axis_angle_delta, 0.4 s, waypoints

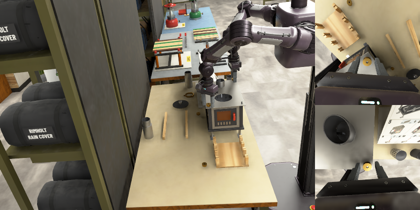R 331 -243 231, 0 1 -100, 9 -100 -1, 44. L 512 58 231, 0 0 -100, 78 -63 0, 44. Base. Camera 567 1515 1061, 14 -87 -48, -99 -8 -14

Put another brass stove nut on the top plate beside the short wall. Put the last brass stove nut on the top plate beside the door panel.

right position: 0.5 0.0 3.0; rotation: -0.55 0.64 0.54 0.6; gripper: 5.0
left position: 0.0 0.0 2.5; rotation: 0.02 0.02 1.00 4.5
base: 0.1 0.0 0.0
